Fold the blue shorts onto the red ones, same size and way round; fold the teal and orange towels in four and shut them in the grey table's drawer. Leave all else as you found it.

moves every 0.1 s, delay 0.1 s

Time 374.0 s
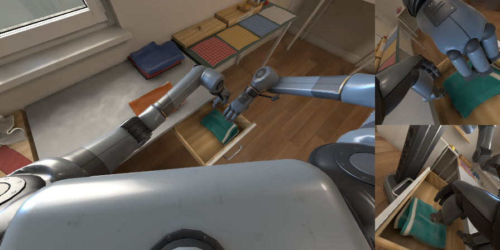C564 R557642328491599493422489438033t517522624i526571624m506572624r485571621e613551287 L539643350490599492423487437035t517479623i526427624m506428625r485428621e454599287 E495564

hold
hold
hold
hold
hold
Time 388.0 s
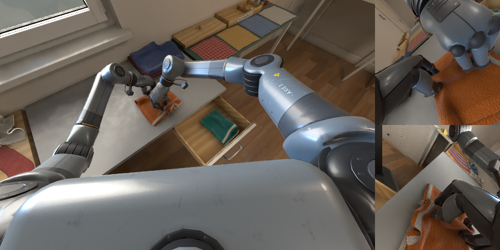C564 R464641342497600498423497437006t515529624i524550625m506551625r487549622e550565317 L445641366503600503423504437006t518461622i525438625m506439625r487444621e407603267 E495564

R500486500 L500486500
R501486500 L500486500
R501486499m500490495 L501486499
R500485499 L501485499500500501500
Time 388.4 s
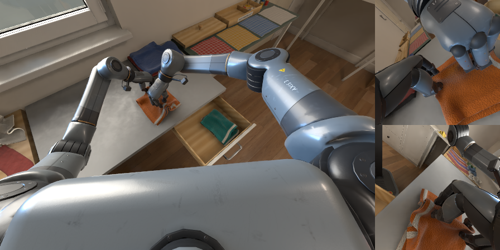C564 R464634342497600497423496437006t515529624i524550625m506551625r487549622e551562318 L445634366503600502423503437006t518461622i525438625m506439625r487444621e406602269 E495564

R500486500 L500486500
R501486499 L500486500
R501486498 L501486499
R502486498 L502486499
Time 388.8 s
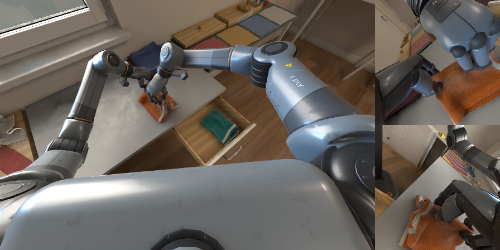C564 R464628342497600497423496437006t515529624i524550625m506551625r487549622e553558319 L446628366502600502423503437006t518461622i525438625m506439625r487444621e405600270 E495564

R502486498 L502486498
R502486498 L502486498
R503486498 L501486498
R503486497 L502487497
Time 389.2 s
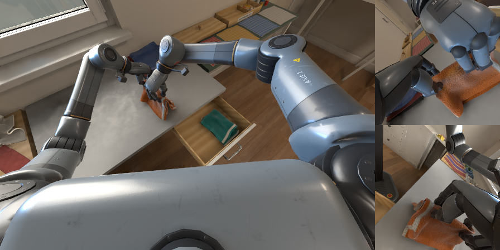C564 R465621341497600497423496437006t515529624i524550625m506551625r487549622e555554320 L447622365502600502423503437006t518461622i525438625m506439625r487444621e403598271 E495564

R503486496 L503487497
R504486496500501500500 L503486497500501500500
R504487497 L503486497
R504488497 L503488497
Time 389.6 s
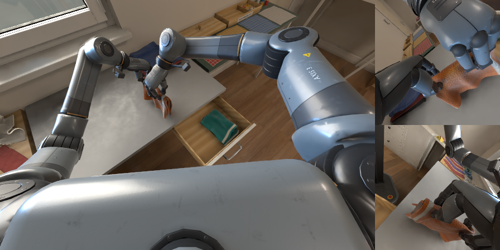C564 R466615340497600498422497437006t515529624i524550625m506551625r487549622e559551320 L448616364502600502422503437006t518461622i525438625m506439625r487444621e402597272 E495564

R503489496 L502489498e502500502
R502492497 L502491498
R502494498 L502494498
hold
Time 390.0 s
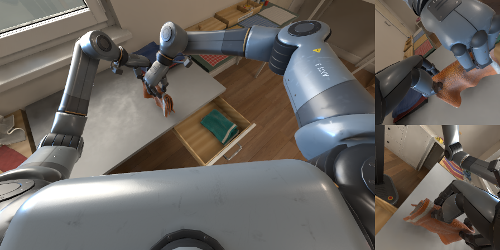C564 R467611338497600498422497437006t515529624i524550625m506551625r487549622e561548320 L449611363502600502422503437006t518461622i525438625m506439625r487444621e403596273 E495564

hold
hold
hold
hold
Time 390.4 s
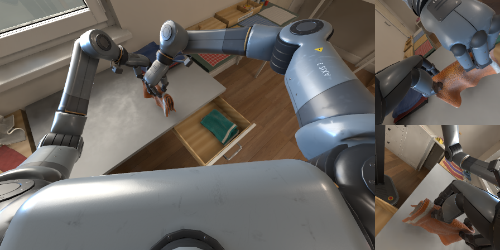C564 R468610338497600498422496437006t515529624i524550625m506551625r487549622e561548320 L449610362502600502422503437006t518461622i525438625m506439625r487444621e403596273 E495564

hold
hold
hold
hold
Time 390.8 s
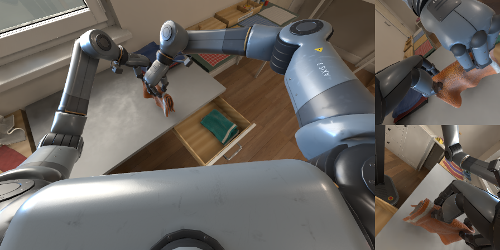C564 R468610338497600497422496437006t515529624i524550625m506551625r487549622e561548320 L449610362502600502422503437006t518461622i525438625m506439625r487444621e403596273 E495564

hold
hold
hold
hold
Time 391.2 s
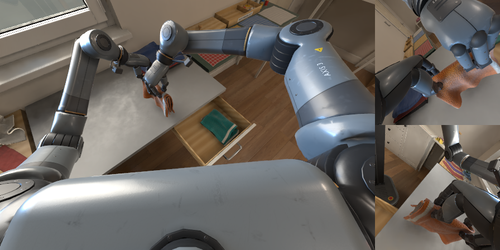C564 R468610338497600497422496437006t515529624i524550625m506551625r487549622e561548320 L449610362502600502422503437006t518461622i525438625m506439625r487444621e403596273 E495564

hold
R506500496 L505499496
R512500492 L511499492
R518499487 L518500487
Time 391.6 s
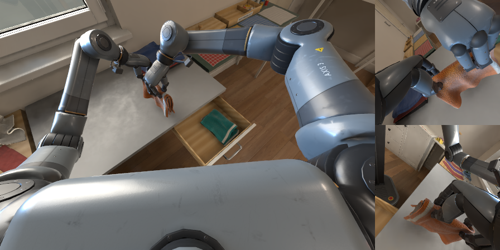C564 R468610338497600497422496437006t515529624i524550625m506551625r487549622e562548319 L449610362502600502422503437006t518461622i525438625m506439625r487444621e403596273 E495564

R523500483 L524500484
R525501481 L525500482500500499500
R525501481 L525500482
R524501481 L524500482
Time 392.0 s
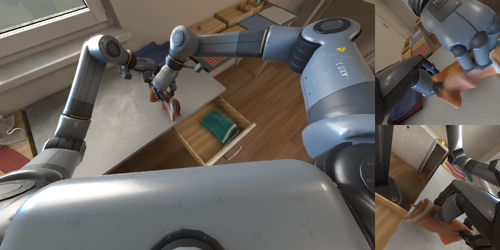C564 R478610331497600498422497437006t515529624i524550625m506551625r487549622e573546317 L459610355502600502422503437006t518461622i525438625m506439625r487444621e404599270 E495564

R523501481499500500500 L524500481
R523502481 L523501481
R524502481 L523501481501500499500
R524502480 L523502480
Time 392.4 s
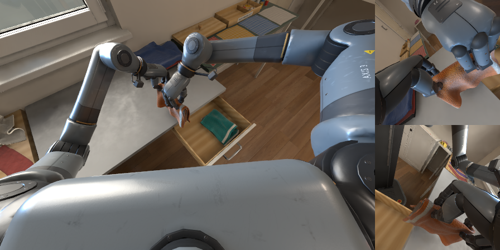C564 R488611323497600497422496437006t515529624i524550625m506551625r487549622e585545312 L470611347502600502422503437006t518461622i525438625m506439625r487444621e405601268 E495564

R523502479 L523501480
R522502479 L522501480
R522503480 L522502479
R522503479 L522503479
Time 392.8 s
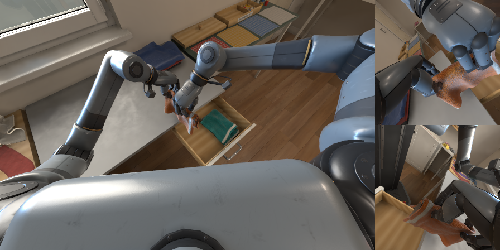C564 R497612315497600498422496437006t515529624i524550625m506551625r487549622e595543306 L479612340503600502422504437006t518461622i525438625m506439625r487444621e407604266 E495564

R522503479 L522503479e515512493
R521504479 L521503479e521516490
R521505479 L521504479500501500500e516513491
R521506479500501499500 L521505479e513510491
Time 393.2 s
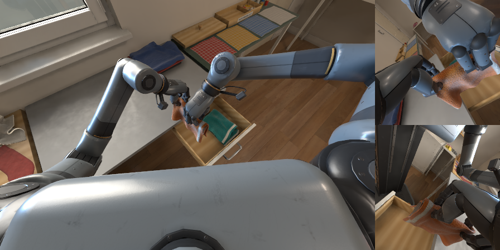C564 R508614305497600497422496437006t515529624i524550625m506551625r487549622e604542298 L490613329503600502422504437006t518461622i525438625m506439625r487444621e413609263 E495564

R521508479 L520507480e518513487
R517511482499500500500 L517510483e516512486
R513516486498500501500 L513515486499500501500
R506522492497500503500 L506522492498500503500
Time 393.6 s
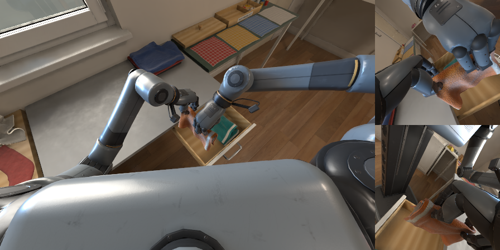C564 R516616297497600498422497438006t515529624i524550625m506551625r487549622e611540289 L498616322503600502422503438006t518461622i525438625m506439625r487444621e420614258 E495564

R501526497497500504500 L500526497497500504500
R498526498497500504500 L497526498496500504500
R497524498497500503500 L496524498497500503500
R497519498498500502500 L497518498498501502500
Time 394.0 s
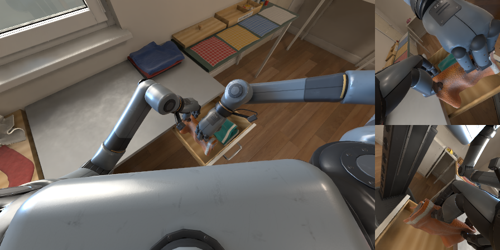C564 R518628293492599493422489438006t515529624i524550625m506551625r487549622e612546289 L500628318497600497422496438006t518461622i525438625m506439625r487444621e420615255 E495564

R497513497499501502500 L497513498
R497508497 L497508498499500501500
R496505496499500501500 L495506497499500502500
R494506495498500502500e497504504 L493506496499500502500
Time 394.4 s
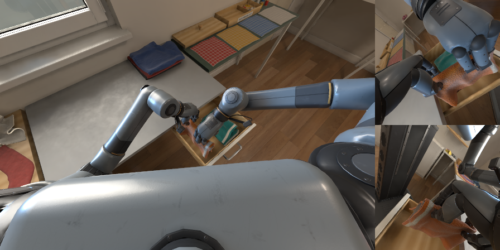C564 R516634292489599491422486439006t515529624i524550625m506551625r487549622e611551290 L499634317495600495421493439006t518461622i525438625m506439625r487444621e419616253 E495564

R492508494498500503500 L492508494498500503500
R492510494498500503500 L492509494497500503500
R493511494497500503500 L493511495497500503500
R495512495497500504500 L494512496497500504500m500509497
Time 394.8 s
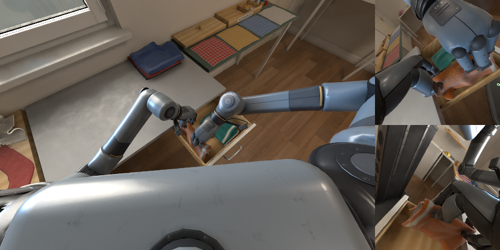C564 R513638290486598488423481439006t515529624i524551625m506551625r487549622e610555292 L496638314491599492422488439006t518461622i525438624m506439624r487444621e418615251 E495564

R497514497498500504500 L495513497497500504500
R498514498497500504500 L498514498498500504500
R500514499497500503500 L500514499498500504500i499515495r500502500
R502514501498500503500 L502513502498500503500t502479491
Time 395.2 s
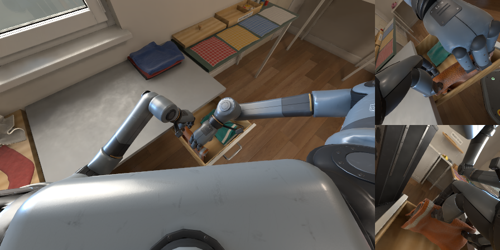C564 R511643288480597483424474440005t515529624i524551625m506551626r487549622e608561292 L493644313485598488423481439006t518462622i525439624m506440625r487444621e417615250 E495564

R504514503499500502500 L504513504498500502500i499515495
R506512504499500502500 L506512505
R508511505 L507511506499500501500
R509510506499501501500 L509509506m500509497
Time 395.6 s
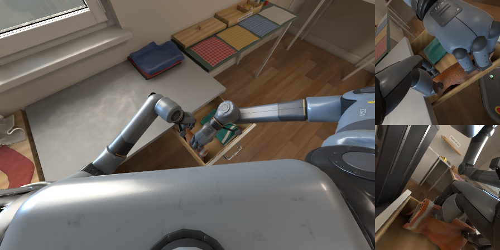C564 R513649289476595481425469441005t515529624i524551625m506551626r487549622e608565290 L495649314482597485424477440006t518462622i525440625m506441625r487445621e420616252 E495564

R510508507 L510507507500500501500t502478491
R510506507 L510505507499500501500i499515495
R509504507500500501500 L508504507r500502500
R507502505 L507502506t502477490i499515494m500509496
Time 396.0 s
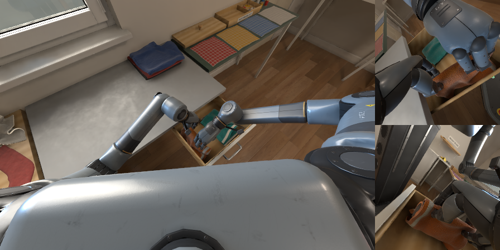C564 R517653292475595480425468442005t515530624i524551625m506551626r487549622e609567289 L499653317480597484424475440006t518463623i525440625m506441625r487445621e424616256 E495564

R505501503499500500500 L505501504i499515494
R503500502 Lt502476490
Li499515494
R500500500
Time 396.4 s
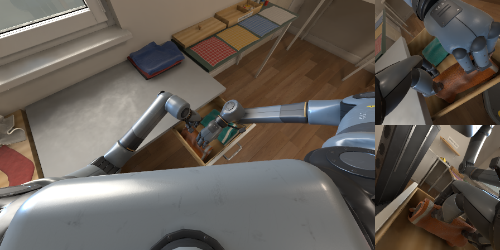C564 R519654294475594479426467442005t515530624i524551625m506552626r487549622e609567289 L501654319480597484424474440006t518463623i525440625m506441625r487447622e426616258 E495564

hold
L500500501
R502501501 L502501502500500501500
R504503503 L504502503
R506505504 L506504504
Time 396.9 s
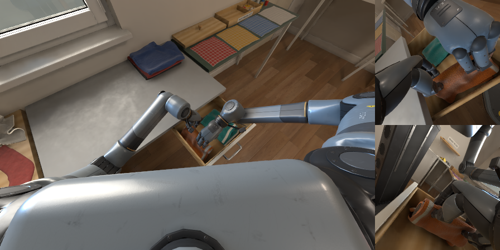C564 R519654295475594479426467442005t515530624i524551625m506552626r487549622e609567289 L502654319480597484424474440006t518463623i525440625m506441625r487447622e426616258 E495564

R507506505500500501500 L507506506500501501500
R508506506 L508506507
R508507506 L508506507
R508508506500500501500 L507507506500500501500
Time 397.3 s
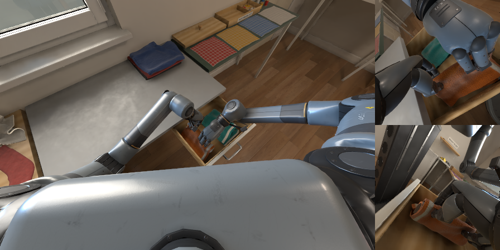C564 R522656297474594479426466442005t515530624i524551625m506552626r487549622e609568288 L505656322479596484424473441006t518463623i525440625m506441625r487447622e429616261 E495564

R508508506 L507508506
R508508506 L508508506e505497509
R507508505 L507508505499500501500e503496512
R507508505 L507508505e504495512
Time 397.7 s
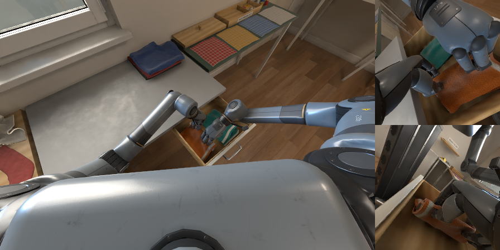C564 R525660300473594479426466442005t515530624i524551625m506552626r487549622e609570288 L508660325478596484424472441006t518463623i525440625m506441625r487447622e432615264 E495564

R507508505 L507508505499500501500e504495511
R507508505 L506509505
R507509505 L506509505499500501500
R506510504 L506509505
